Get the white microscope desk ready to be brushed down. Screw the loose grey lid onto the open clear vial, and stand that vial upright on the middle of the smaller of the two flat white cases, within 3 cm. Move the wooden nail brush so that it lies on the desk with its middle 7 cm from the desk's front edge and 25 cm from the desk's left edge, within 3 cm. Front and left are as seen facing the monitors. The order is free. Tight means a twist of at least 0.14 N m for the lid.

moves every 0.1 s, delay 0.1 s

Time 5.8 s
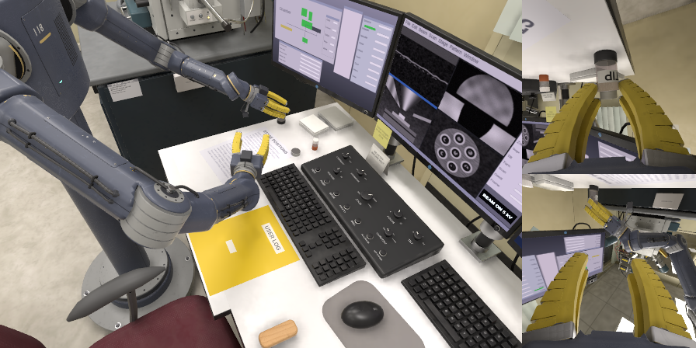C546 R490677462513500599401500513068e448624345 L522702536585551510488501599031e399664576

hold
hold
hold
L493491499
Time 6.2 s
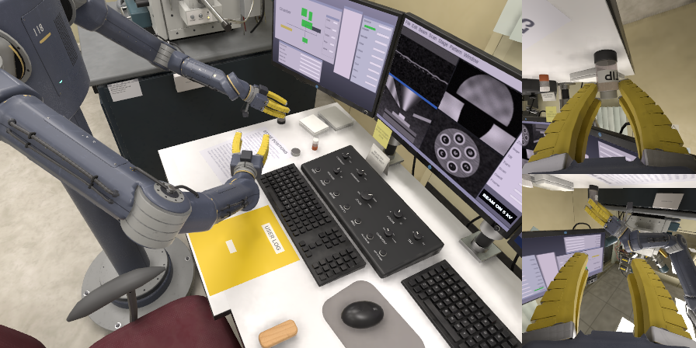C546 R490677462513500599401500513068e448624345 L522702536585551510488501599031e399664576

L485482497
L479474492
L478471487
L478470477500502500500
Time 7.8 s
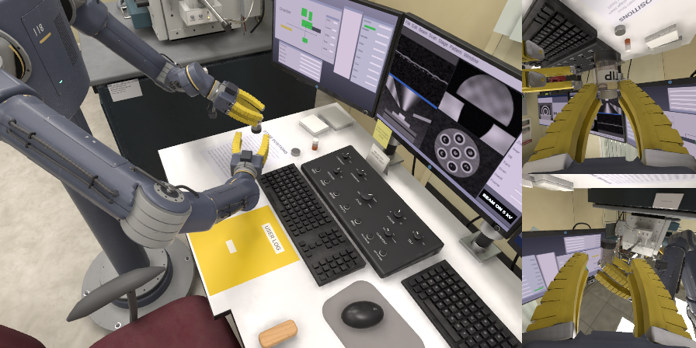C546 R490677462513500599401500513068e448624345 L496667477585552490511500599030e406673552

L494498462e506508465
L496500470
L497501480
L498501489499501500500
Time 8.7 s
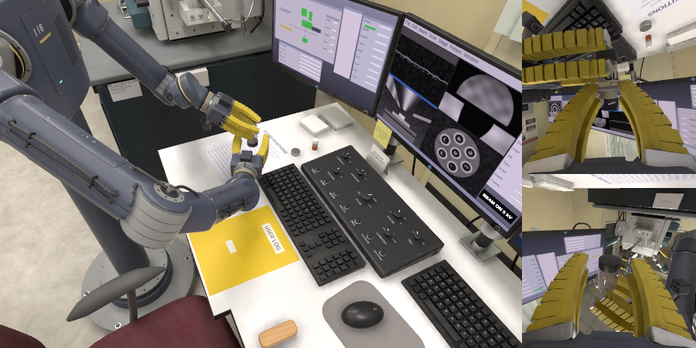C546 R490677462513500599401500513068e448624345 L493666460585551488513501599030e409677535

R500500500500500500460
R500500501500500500460
R500500501500500500460
hold
R500500499500500500460
R500500500500500500460
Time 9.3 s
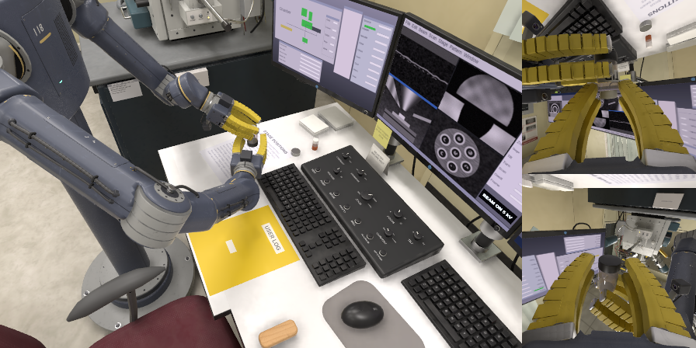C546 R490677462513500599401500513042e448624345 L493666460585551488513501599030e409677535

R500500500500500500465
hold
hold
hold
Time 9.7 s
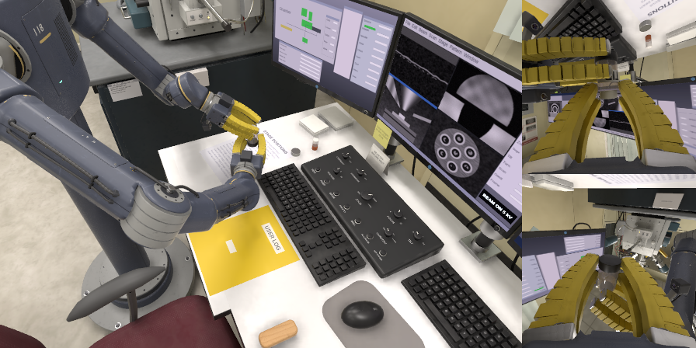C546 R490678462513500599401500513033e448624345 L493666461585551488513501599030e409677535

hold
hold
L500500500500500500525
hold
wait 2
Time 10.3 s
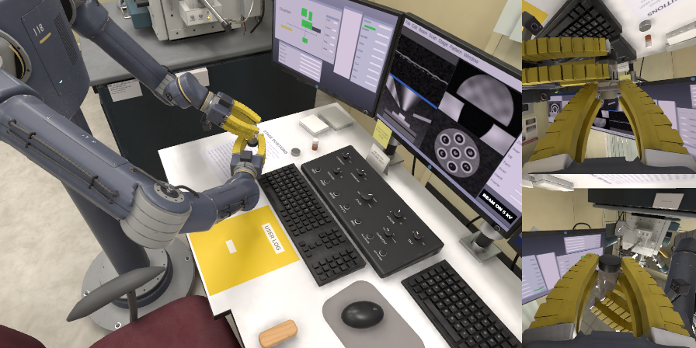C546 R490678462513500599401500513033e448624345 L493666461585551488513501599030e409677535

hold
hold
hold
L500500500
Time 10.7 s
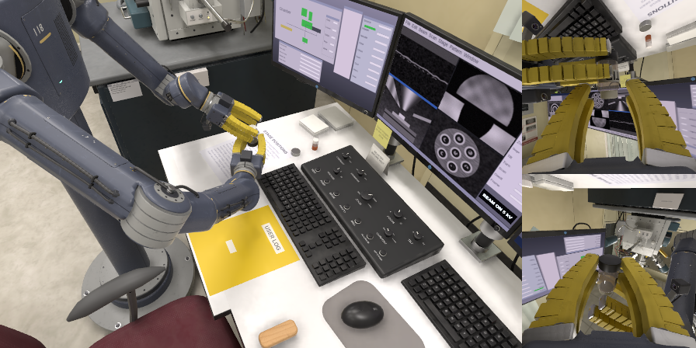C546 R490678462513500599401500513033e448624345 L493666460585551488513501599057e409677535

L500494500
L500484500
L502470501500499502500
L504458503500498505500e518494469
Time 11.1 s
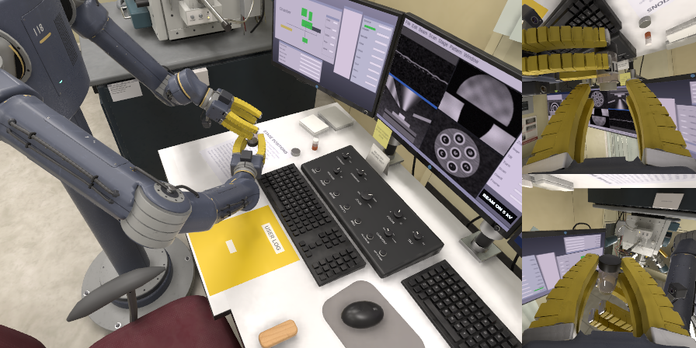C546 R490678462513500599401500513033e448624345 L493662461585552488513501599057e410677534

L511464507499496508497e521491465
L519484513499494512497e518491470
L522505516499493514500e512493475
L520514515498493515500
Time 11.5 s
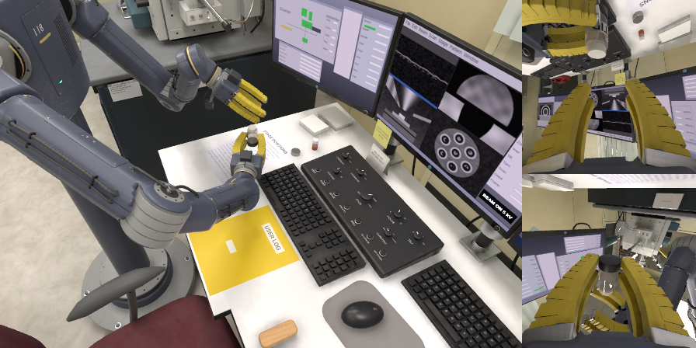C546 R490678462513500599401500513033e448624345 L499651465577563493507504600055e417674522

L516520512498493516500
L515524512498492517500
L517528513499492517500
L519531514499492516500e510491488
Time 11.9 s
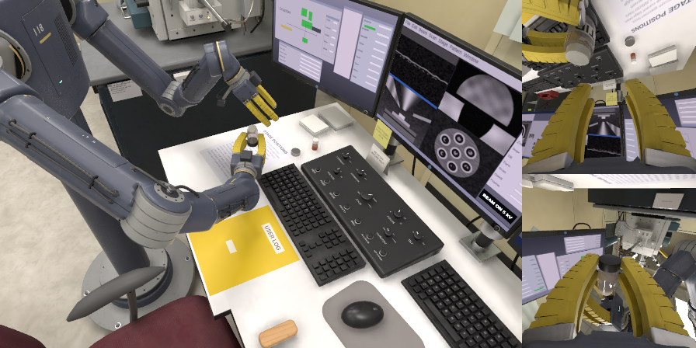C546 R490678462513500599401500513033e448624345 L506660470560580498495507600055e420672511

L520533515498492516500e513489494
L520535516498493516500
L520535515498493516500
L520535515498493516500
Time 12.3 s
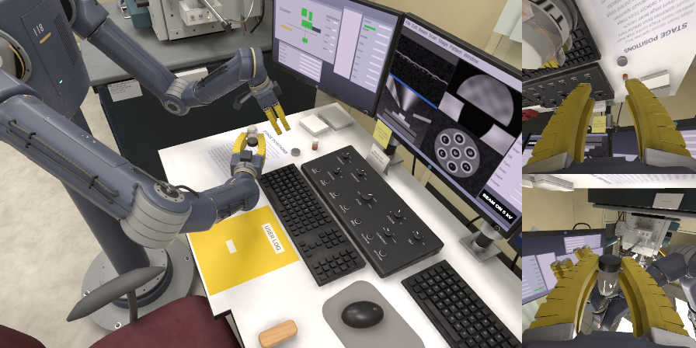C546 R490678462513500599401500513033e448624345 L515675476539592501483506598055e425668507

L521534515498493516500
L521534516498492515500
L521533515498493515500
L519531514499494514500
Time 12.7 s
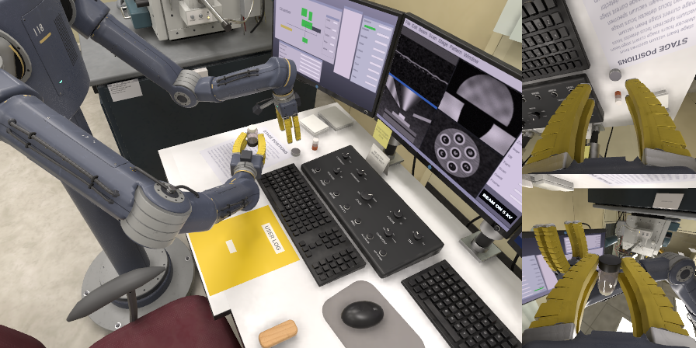C546 R490678462513500599401500513033e448624345 L523690482516599501471504596055e434659506

L516524512499495511500
L511516509499496506500
L506508506499498503500
L503504503500499501500
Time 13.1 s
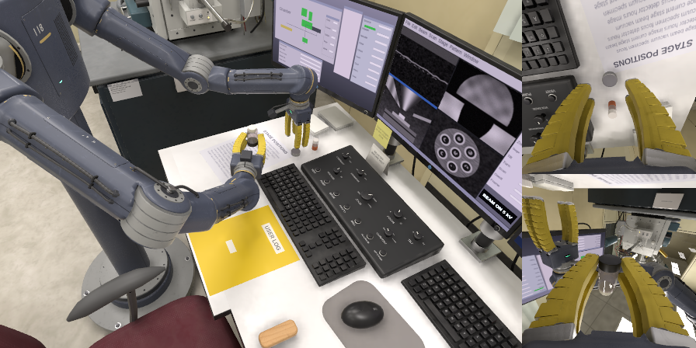C546 R490678462513500599401500513033e448624345 L529699487500600500464500593055e445645507

hold
hold
hold
hold
L501507501500500499497
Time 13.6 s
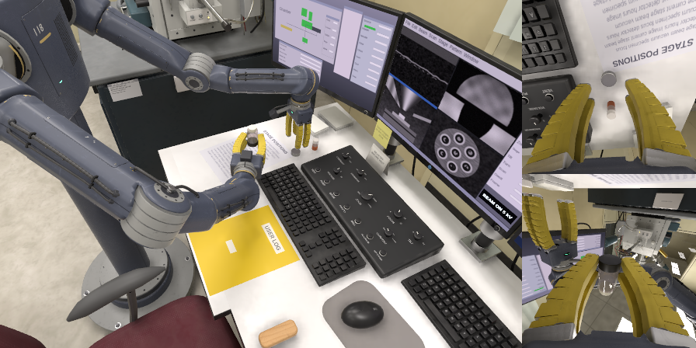C546 R490678462513500599401500513033e448624345 L530700487500600500464500593055e446644507

L502514501
L502521501
L502523500
L501522500
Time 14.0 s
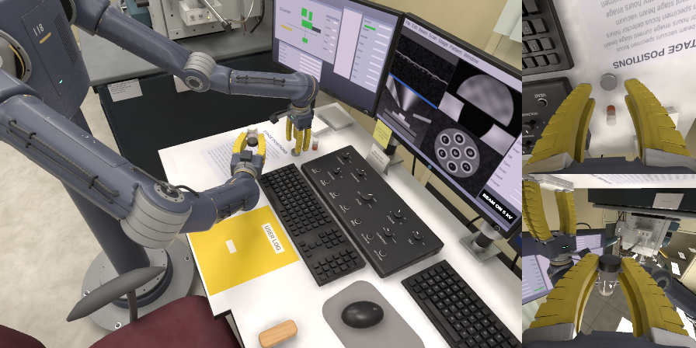C546 R490678462513500599401500513033e448624345 L530707487500600500464500593053e446643507

L501519500
L501515500
L500511500
L500506500
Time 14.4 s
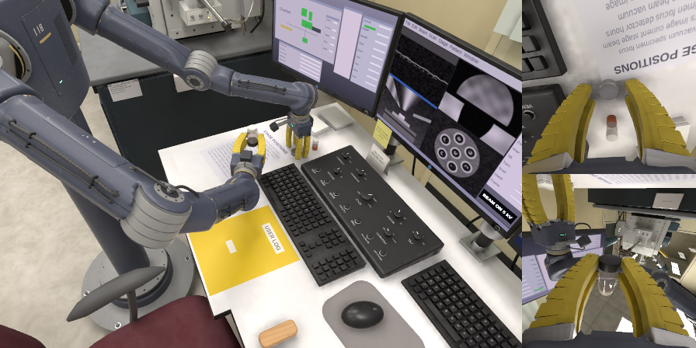C546 R490678462513500599401500513033e448624345 L531714487500600500464500593053e447642506

hold
hold
L500500500500500500460
L500500500500500500460
L500500500500500500460
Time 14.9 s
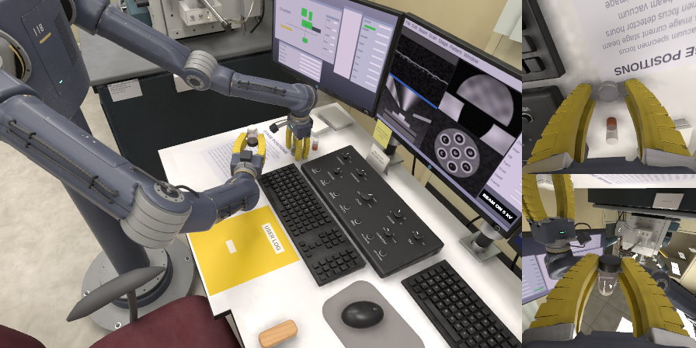C546 R490678462513500599401500513033e448624345 L531715487500600500464500593053e447641506

hold
L500500500500500500460
L500500500500500500462
hold
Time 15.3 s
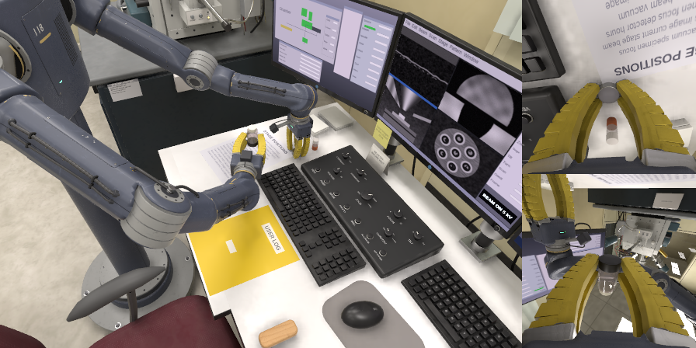C546 R490678462513500599401500513033e448624345 L531715487501600500464500593024e447641506

hold
hold
hold
hold
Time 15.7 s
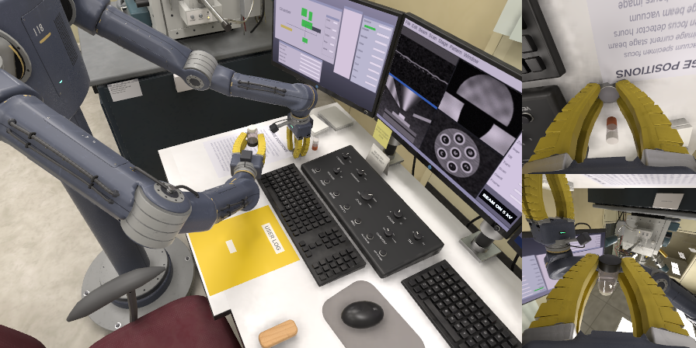C546 R490678462513500599401500513033e448624345 L531715487501600500464500593022e447641506

hold
hold
hold
hold
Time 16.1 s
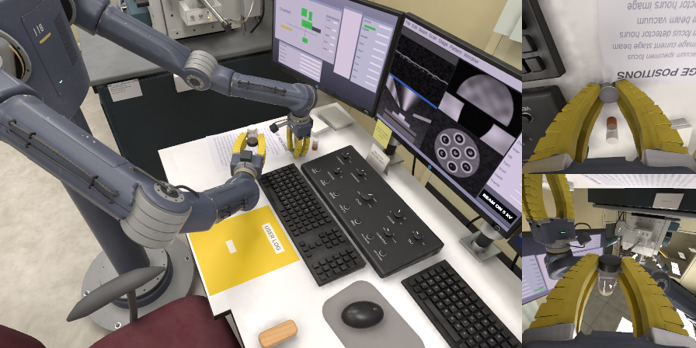C546 R490678462513500599401500513033e448624345 L531715487501600500464500593022e447641506

hold
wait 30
Le501499506
Le503497510
L500500500e503495511
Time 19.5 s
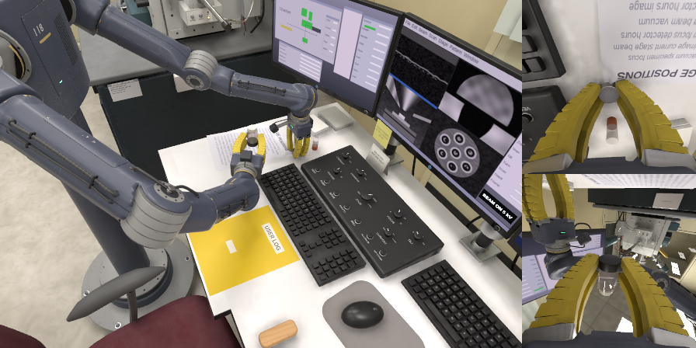C546 R490678462513500599401500513033e448624345 L531715487501600500464500593022e447641507

Le504494510
Le504494510
Le504493510
Le504492509
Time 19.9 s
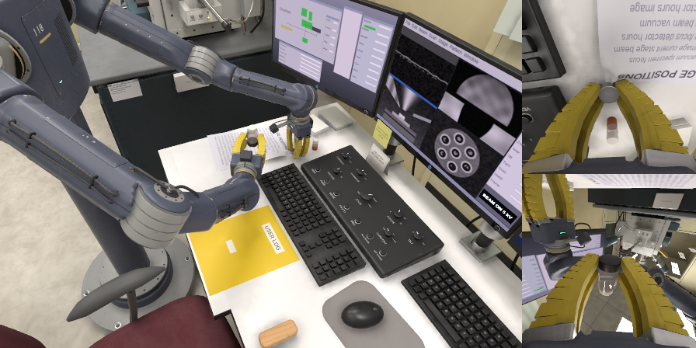C546 R490678462513500599401500513033e448624345 L531715487501600501464500593022e449639511

Le505492509
Le505492508
Le505491507
Le505490506
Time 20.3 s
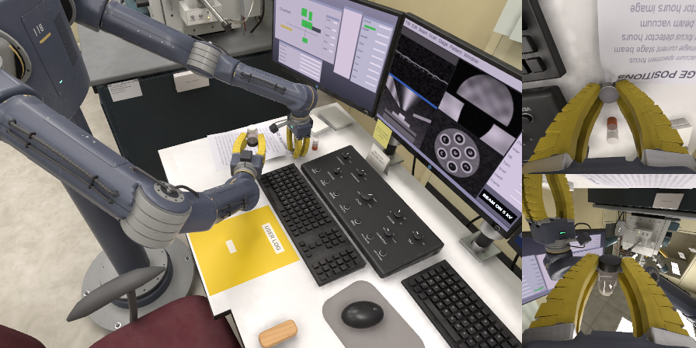C546 R490678462513500599401500513033e448624345 L531715487501600501464500593022e451636514

Le505490506
Le505490505
Le505490504
Le505490503
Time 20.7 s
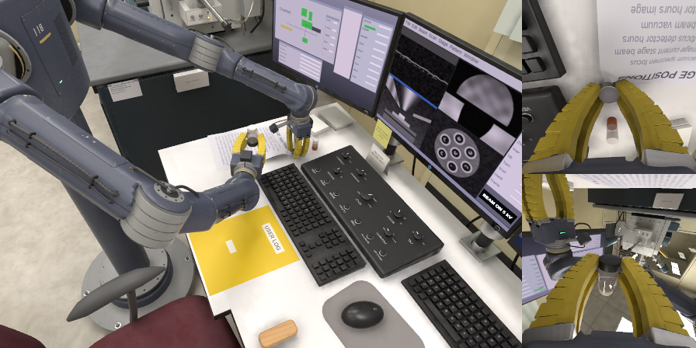C546 R490678462513500599401500513033e448624345 L531715487501600501464500593022e453631517

Le505489502
Le505489502
Le504489501
Le504489500
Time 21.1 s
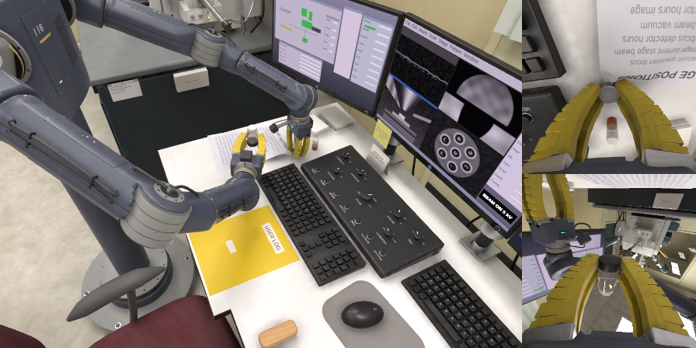C546 R490678462513500599401500513033e448624345 L531715487501600501464500593022e455627518

Le504489499
L499495499500499500500
L498484499500498500500e505484514
L496470498500496500500
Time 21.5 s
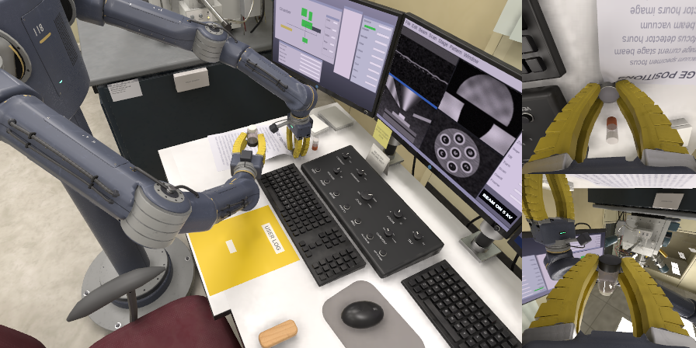C546 R490678462513500599401500513033e448624345 L530714487501600500463500593022e457623519

L493457496500494501500
L489451493500493501500
L486449491500492501500
L482451488500492501500e504462520
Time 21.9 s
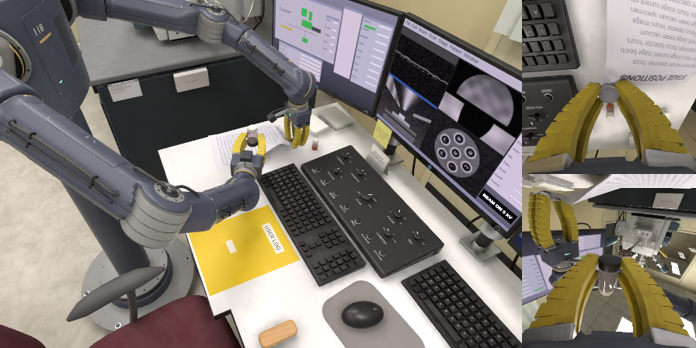C546 R490678462513500599401500513033e448624345 L528698485502600501456500590022e459610530

L480452486500493502500e504461515
L477454484500493502500
L474457482500493502500
L472459481500493501500
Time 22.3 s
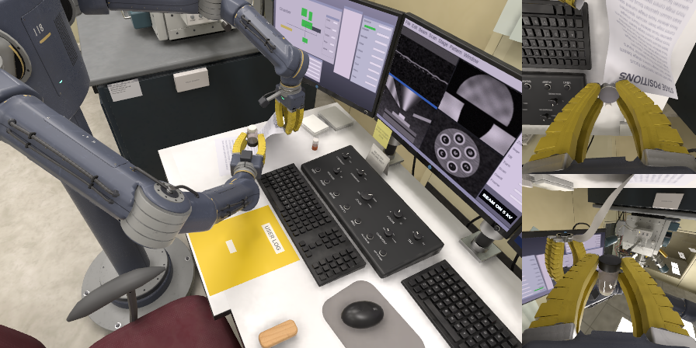C546 R490678462513500599401500513033e448624345 L519679480501600501447499585022e461595538

L471460480500493501500
L469464478500492501500
L467471477501492501500
L467482477501493501500
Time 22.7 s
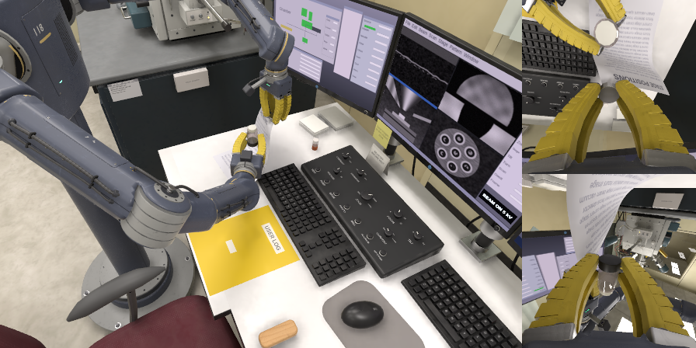C546 R490678462513500599401500513033e448624345 L506662472501600501438499578022e460580540

L469494478500494501500
L474503481500495501500
L482506487500496501500
L490505493
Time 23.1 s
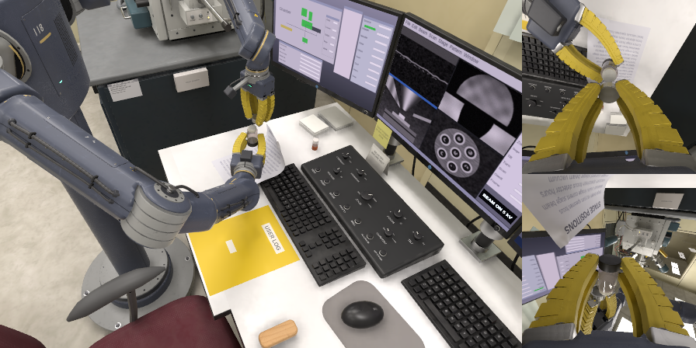C546 R490678462513500599401500513033e448624345 L493659463500600503431498572022e461574537

L495503497
hold
L500500499
hold
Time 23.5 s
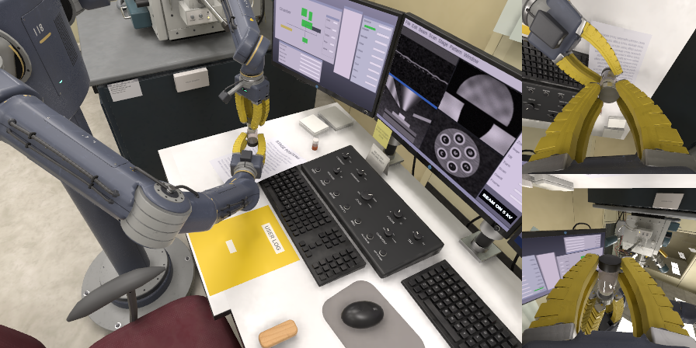C546 R490678462513500599401500513033e448624345 L490660461499600502429498571022e461574536

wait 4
L500501500
L500504500
L500506500
L500506500
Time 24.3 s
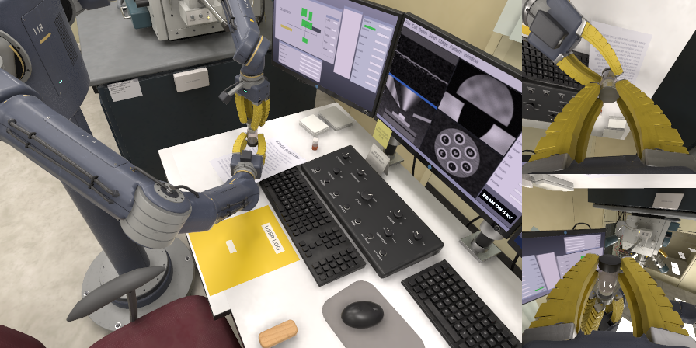C546 R490678462513500599401500513033e448624345 L490661461499600502429498571022e461574536

L500505500
L500505500
L500505500
L500505500
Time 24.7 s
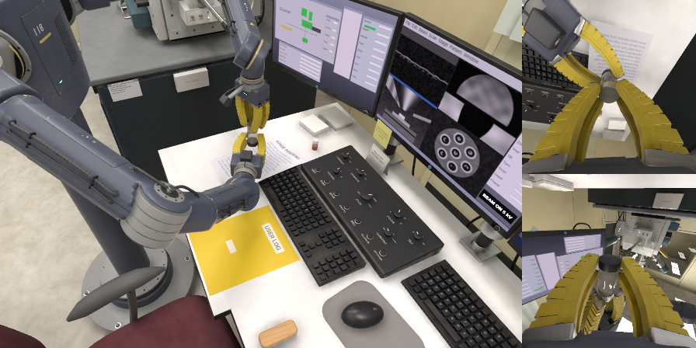C546 R490678462513500599401500513033e448624345 L490663461499600502429498571022e461576535

L500505500
L500505500
L500505501
R500500500500500500500 L500500500
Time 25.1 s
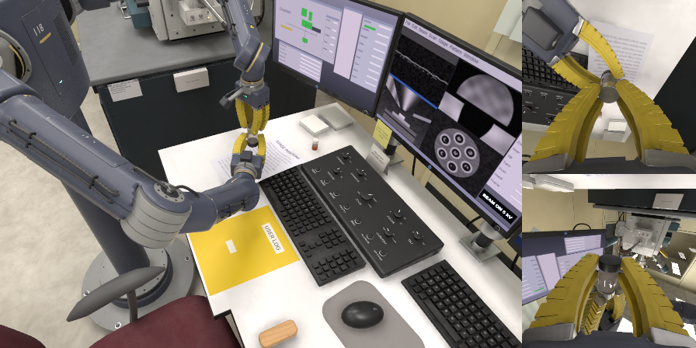C546 R490678462513500599401499513033e448624345 L490665461499600502429498571022e461577535

hold
hold
L500500500
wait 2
L501500500500508500500
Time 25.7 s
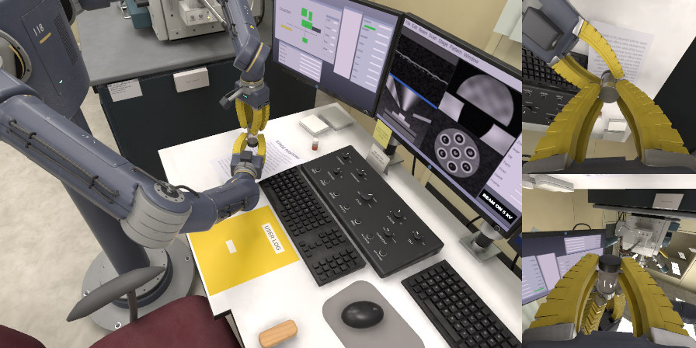C546 R490678462513500599401500513033e448624345 L490665461499600502430498571022e461577535

L501500500500519500500
L500500501500535501500
L500500501500548501500
L500500500500554501500
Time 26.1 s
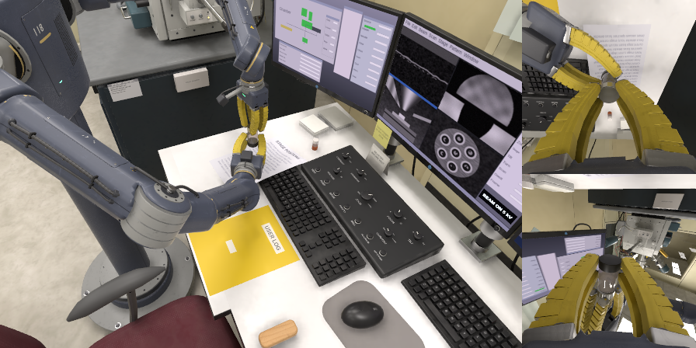C546 R490678462513500599401499513033e448624345 L490665461499600502452497588022e461580536

L500500500500556501500
L500501500500556502500
L500501500500555502500e498523504
L500500500500555502500
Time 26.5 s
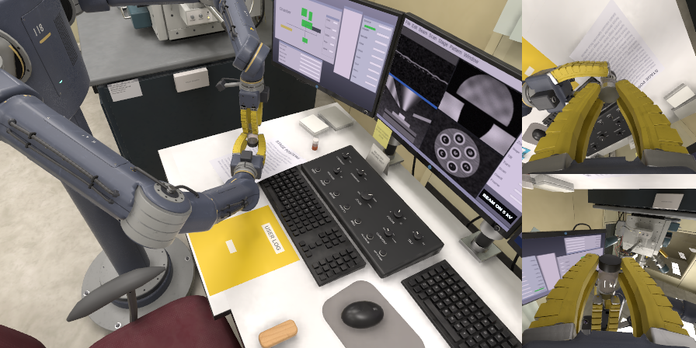C546 R490678462513501599401499513033e448624345 L490665461499600502531498595022e461588538

L500500500500556501500
L500500500500556501500
L500500500500555501500
L501500500500555502500
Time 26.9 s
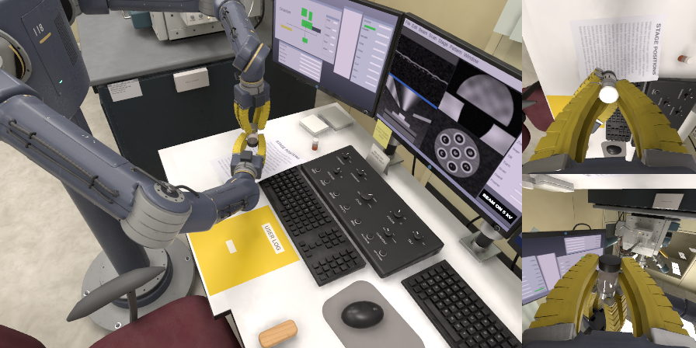C546 R490678462513500599401499513033e448624345 L490665461500600503590499543022e460596539

L500501500500556502500e497522500
L500500500500556501500
L500500500500556501500
L500500500500555502500
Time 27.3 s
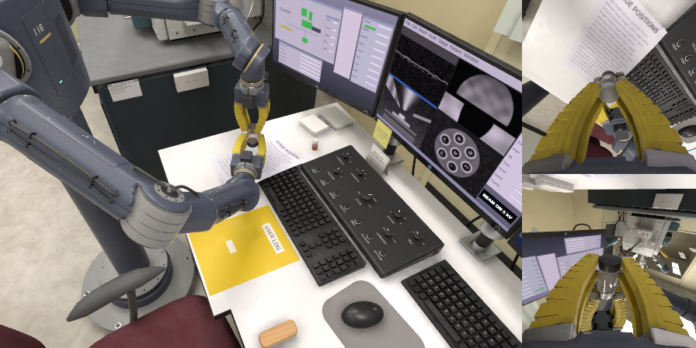C546 R490678462513500599401499513033e448624345 L490665461500600503593501463022e459605539

L500501500500555502500e496520498
L500500500500556502500e495521497
L500500500500556501500
L500500500500556501500
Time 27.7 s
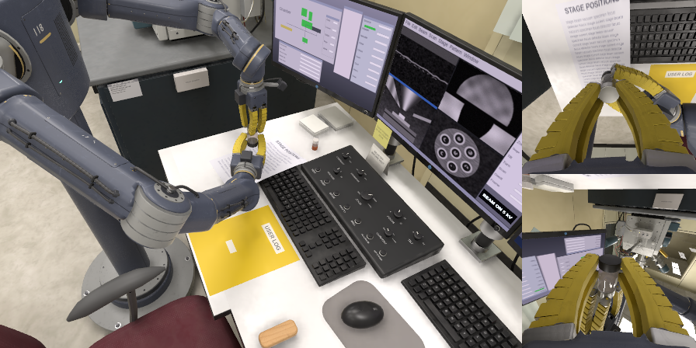C546 R490678462513500599401499513033e448624345 L490665461499600503537503407022e457613538

L500500500500553501500
L500501500500544501500e496516495
L501500500500535501500e496514496
L501500501500529501500e497511496
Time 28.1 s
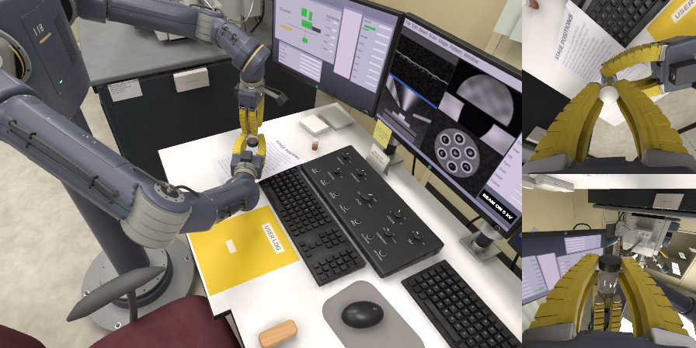C546 R490678462513500599401499513033e448624345 L490665461500600503463502407022e455620537

L500500500500528501500
L500500500500529500500
L500500500500528500500
L500500500500521500500
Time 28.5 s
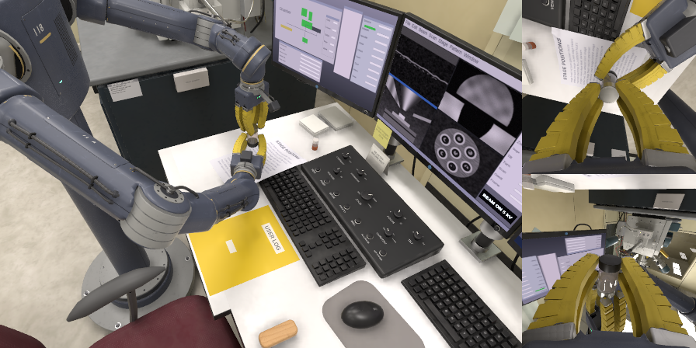C546 R490678462514500599401499514033e448624345 L490665461499600502428501431022e454624535

L500500500501514500500
R500500500500500500500 L500500500500500500500
hold
hold
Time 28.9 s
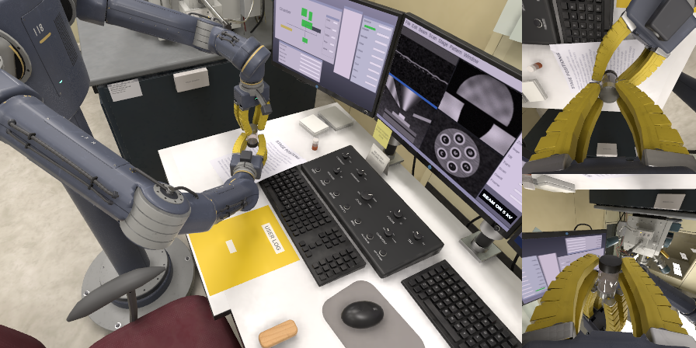C546 R490678462515501599401499515033e448624344 L490666461499600503417501445022e454625535

hold
hold
L500500500500501500533
hold
hold
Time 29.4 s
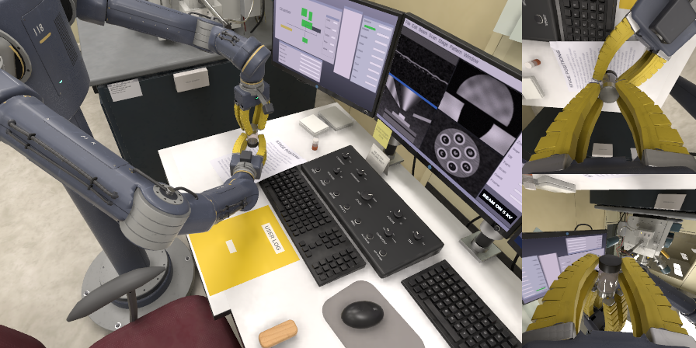C546 R490678462515501599401499515033e448624344 L490666461499600502418501443022e454625535

hold
hold
hold
hold
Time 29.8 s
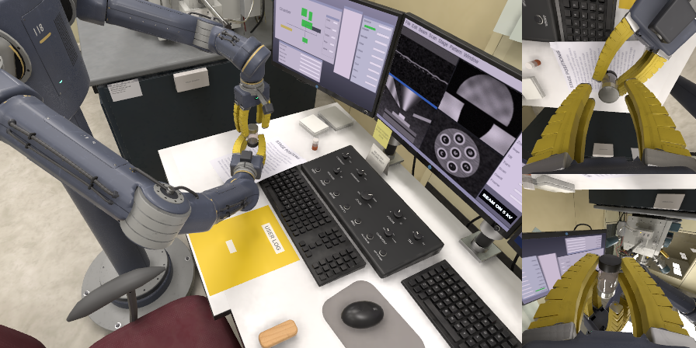C546 R490678462514501599401499514033e448624345 L490666461499600502418501443053e454625535

L500500499497498496500
L501500499493495491500
L502501498488493486500
L503502497485491482500
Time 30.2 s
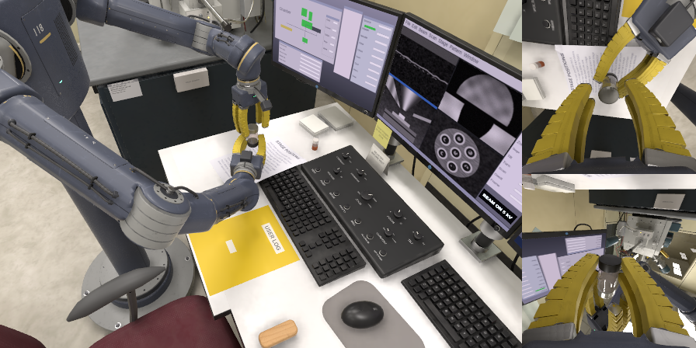C546 R490678462514501599401499514033e448624345 L491665460508600496421504439053e452629537

L503501497484490480500e467549514
L503499498484489479500e463550511
L504498498483489479500
L504498498483489479500
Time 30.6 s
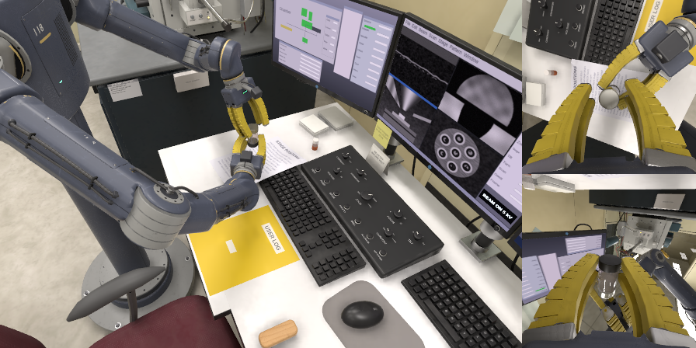C546 R490678462514501599401499514033e448624345 L492665459537590476433509427053e439647543

L503497500484490479500
L502497501484490479500
L501497501483489479500
L499497501483489479500
